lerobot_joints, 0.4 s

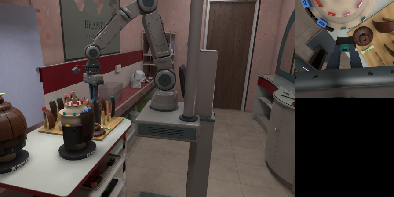R joints -5 11 22 127 -7 42 -25, 396 159 1058, 1 0 -100, 84 -54 1, 18. Torso joints 597. Base. Camera -76 1142 1355, 19 -94 -27, -98 -20 2
{"j1.pos": -5.2, "j2.pos": 11.2, "j3.pos": 22.2, "j4.pos": 127.1, "j5.pos": -6.7, "j6.pos": 42.2, "j7.pos": -25.2, "grip.pos": 17, "t1.pos": 597.0, "forward.pos": 0.0, "left.pos": 0.0, "turn_left.pos": 0.0}

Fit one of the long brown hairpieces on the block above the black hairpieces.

{"j1.pos": -7.5, "j2.pos": 14.7, "j3.pos": 22.4, "j4.pos": 122.7, "j5.pos": -7.8, "j6.pos": 43.7, "j7.pos": -22.3, "grip.pos": 11, "t1.pos": 597.0, "forward.pos": 0.2, "left.pos": 0.0, "turn_left.pos": 0.0}
